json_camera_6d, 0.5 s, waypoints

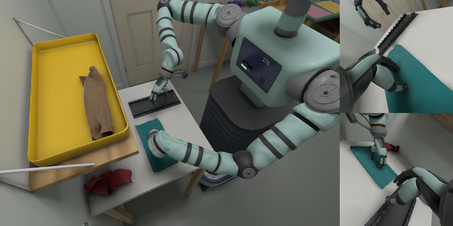R -42 -56 795, 8 70 71, -78 49 -39, 40, tips 13 13 104, 17 65 106, 3 66 105. L -61 133 766, -3 59 80, 41 74 -53, 40, tips 12 -13 104, 18 -65 105, 3 -65 105. Base. Camera 709, 3 -59 -80
{"right": {"position": [-0.042, -0.056, 0.795], "rotation": [0.626, 0.522, -0.579, -0.775, 0.493, -0.394], "gripper": 0.040, "thumb": [0.013, 0.013, 0.104], "index": [0.017, 0.065, 0.106], "middle": [0.003, 0.066, 0.105]}, "left": {"position": [-0.061, 0.133, 0.766], "rotation": [0.913, -0.310, 0.263, 0.406, 0.742, -0.533], "gripper": 0.040, "thumb": [0.012, -0.013, 0.104], "index": [0.018, -0.065, 0.105], "middle": [0.003, -0.065, 0.105]}, "base": [0.000, 0.000, 0.000]}

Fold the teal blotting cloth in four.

{"right": {"position": [-0.043, -0.056, 0.795], "rotation": [0.628, 0.522, -0.577, -0.774, 0.495, -0.395], "gripper": 0.040, "thumb": [0.013, 0.013, 0.105], "index": [0.017, 0.066, 0.105], "middle": [0.003, 0.066, 0.106]}, "left": {"position": [-0.061, 0.134, 0.768], "rotation": [0.913, -0.310, 0.265, 0.406, 0.742, -0.534], "gripper": 0.024, "thumb": [0.012, -0.022, 0.105], "index": [0.018, -0.058, 0.105], "middle": [0.003, -0.057, 0.105]}, "base": [0.000, 0.000, 0.000]}
